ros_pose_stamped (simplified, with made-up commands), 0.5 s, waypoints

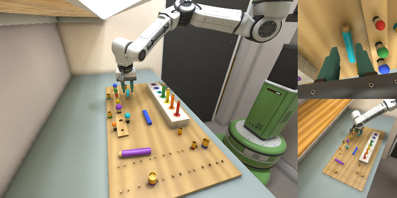R 957 -110 975, -5 -24 -97, 99 -15 -2, 32. Camera 1030 531 1293, -24 -83 -51, -96 28 1
pose: {position: {x: 0.9569, y: -0.1104, z: 0.9751}, orientation: {x: 0.752, y: 0.648, z: -0.099, w: 0.073}}
gripper: {position: 0.0320}

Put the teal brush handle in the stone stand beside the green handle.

pose: {position: {x: 0.9607, y: -0.1113, z: 0.9702}, orientation: {x: 0.753, y: 0.646, z: -0.098, w: 0.078}}
